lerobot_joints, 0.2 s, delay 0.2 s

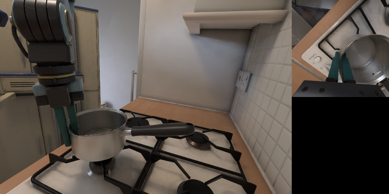R joints 70 27 -18 100 17 55 -5, 235 -651 97, 9 0 -100, 100 -2 9, 7. Torso joints 669. Camera 266 -967 298, 41 86 -29, 91 -41 7
{"j1.pos": 70.3, "j2.pos": 27.0, "j3.pos": -18.4, "j4.pos": 100.3, "j5.pos": 16.6, "j6.pos": 54.7, "j7.pos": -5.4, "grip.pos": 9, "t1.pos": 669.4}

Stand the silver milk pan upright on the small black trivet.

{"j1.pos": 71.0, "j2.pos": 28.3, "j3.pos": -17.7, "j4.pos": 101.6, "j5.pos": 17.9, "j6.pos": 52.1, "j7.pos": -6.7, "grip.pos": 0, "t1.pos": 669.5}
